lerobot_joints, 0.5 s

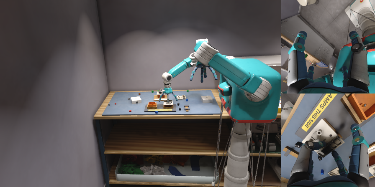R joints 70 68 -89 83 -85 66 -61, 490 -413 77, -1 0 -100, 0 -100 0, 27, tips 0 -17 122, 76 0 122, 0 23 123, -75 0 122. L joints 125 27 -74 100 -50 115 9, 272 60 425, 1 50 -87, -1 -87 -50, 126, tips 0 73 123, 73 0 123, 0 -73 123, -73 0 123. Torso joints 537. Base. Camera 476 1368 864, 13 -92 -37, -99 -11 -7
{"right_j1.pos": 70.1, "right_j2.pos": 67.6, "right_j3.pos": -88.9, "right_j4.pos": 83.0, "right_j5.pos": -85.4, "right_j6.pos": 65.9, "right_j7.pos": -61.4, "right_grip.pos": 21, "right_thumb_x.pos": 0.0, "right_thumb_y.pos": -17.3, "right_thumb_z.pos": 122.4, "right_index_x.pos": 75.6, "right_index_y.pos": 0.0, "right_index_z.pos": 121.8, "right_middle_x.pos": 0.0, "right_middle_y.pos": 22.7, "right_middle_z.pos": 122.5, "right_ring_x.pos": -75.3, "right_ring_y.pos": 0.0, "right_ring_z.pos": 122.0, "left_j1.pos": 124.7, "left_j2.pos": 26.9, "left_j3.pos": -74.3, "left_j4.pos": 99.7, "left_j5.pos": -50.2, "left_j6.pos": 115.0, "left_j7.pos": 9.4, "left_grip.pos": 100, "left_thumb_x.pos": 0.0, "left_thumb_y.pos": 72.7, "left_thumb_z.pos": 123.1, "left_index_x.pos": 72.8, "left_index_y.pos": 0.0, "left_index_z.pos": 123.1, "left_middle_x.pos": 0.0, "left_middle_y.pos": -72.8, "left_middle_z.pos": 123.1, "left_ring_x.pos": -72.8, "left_ring_y.pos": 0.0, "left_ring_z.pos": 123.1, "t1.pos": 536.7, "forward.pos": 0.0, "left.pos": 0.0, "turn_left.pos": 0.0}

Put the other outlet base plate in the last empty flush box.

{"right_j1.pos": 68.9, "right_j2.pos": 80.0, "right_j3.pos": -88.1, "right_j4.pos": 89.7, "right_j5.pos": -82.9, "right_j6.pos": 66.2, "right_j7.pos": -44.1, "right_grip.pos": 26, "right_thumb_x.pos": 0.0, "right_thumb_y.pos": -23.4, "right_thumb_z.pos": 123.4, "right_index_x.pos": 93.5, "right_index_y.pos": 0.0, "right_index_z.pos": 110.7, "right_middle_x.pos": 0.0, "right_middle_y.pos": 23.2, "right_middle_z.pos": 123.5, "right_ring_x.pos": -91.1, "right_ring_y.pos": 0.0, "right_ring_z.pos": 112.9, "left_j1.pos": 124.7, "left_j2.pos": 27.0, "left_j3.pos": -74.3, "left_j4.pos": 99.8, "left_j5.pos": -50.2, "left_j6.pos": 115.0, "left_j7.pos": 9.4, "left_grip.pos": 100, "left_thumb_x.pos": 0.0, "left_thumb_y.pos": 72.7, "left_thumb_z.pos": 123.1, "left_index_x.pos": 72.8, "left_index_y.pos": 0.0, "left_index_z.pos": 123.1, "left_middle_x.pos": 0.0, "left_middle_y.pos": -72.8, "left_middle_z.pos": 123.1, "left_ring_x.pos": -72.8, "left_ring_y.pos": 0.0, "left_ring_z.pos": 123.1, "t1.pos": 536.7, "forward.pos": -0.1, "left.pos": 0.0, "turn_left.pos": 0.0}
